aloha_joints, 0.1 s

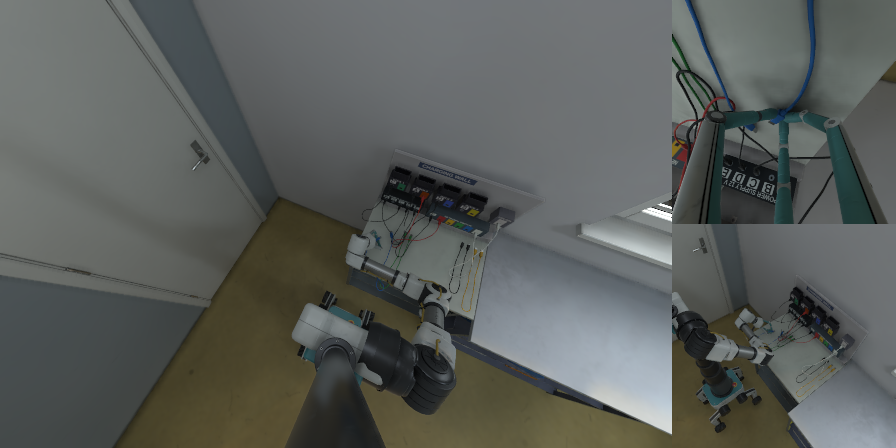R joints 43 15 -93 97 9 -94 20, 534 9 773, 53 -22 -82, 39 92 0, 4, tips 0 -17 197, 2 3 199, -5 2 200. Torso joints 439. Base. Camera 36 21 1942, 38 18 -91, 41 -91 0
[0.752, 0.270, -1.620, 1.695, 0.161, -1.643, 0.354, 0.02, 0.000, -0.017, 0.197, 0.002, 0.003, 0.199, -0.005, 0.002, 0.200, 0.439, 0.000, 0.000, 0.000]

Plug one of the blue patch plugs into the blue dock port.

[0.764, 0.275, -1.603, 1.735, 0.173, -1.679, 0.342, 0.32, 0.000, 0.013, 0.184, -0.039, -0.023, 0.170, 0.038, -0.022, 0.171, 0.439, 0.000, 0.000, 0.000]
